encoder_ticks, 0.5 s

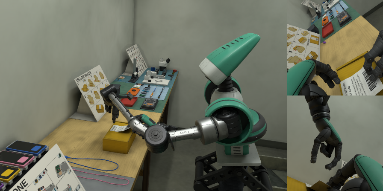R joints 16 13 -48 118 106 55 -101, 529 -9 899, 89 4 -45, 46 -14 88, 0, tips 16 40 125, 24 50 126, 6 53 125, -10 43 56, -22 42 51. L joints 82 20 -48 70 86 -83 -40, 610 19 945, 1 -7 -100, -16 98 -8, 36, tips 15 -21 125, 24 -72 125, 6 -72 125, -10 -41 66, -21 -39 59. Torso joints 178. Base. Camera 216 1262 1540, 18 -92 -33, -98 -21 6
2236,2192,1501,3393,3252,2675,900,0,16,40,125,24,50,126,6,53,125,-10,43,56,-22,42,51,2986,2274,1501,2842,3025,1108,1590,36,15,-21,125,24,-72,125,6,-72,125,-10,-41,66,-21,-39,59,178,0,0,2048

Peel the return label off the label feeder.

2236,2192,1501,3393,3251,2675,900,0,18,49,121,23,45,124,6,49,124,-10,43,56,-21,41,52,3000,2187,1448,2732,2977,1121,1549,36,15,-21,125,24,-72,125,6,-73,125,-10,-41,66,-21,-39,59,178,0,0,2048
